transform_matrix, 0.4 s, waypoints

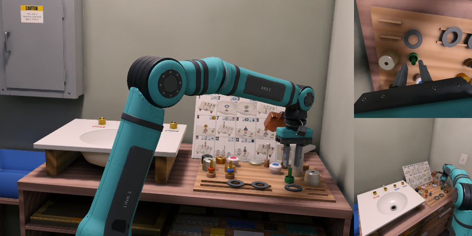R 478 -612 898, 0 1 -100, -18 98 1, 29. Base. Camera -841 -192 1328, 98 -2 -21, -2 -100 3
matrix: -0.983 -0.184 0.001 0.478 -0.184 0.983 0.006 -0.612 -0.002 0.006 -1.000 0.898; gripper: 0.029
base: 0.000 0.000 0.000

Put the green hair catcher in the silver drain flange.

matrix: -0.983 -0.184 0.001 0.478 -0.184 0.983 0.007 -0.612 -0.003 0.006 -1.000 0.877
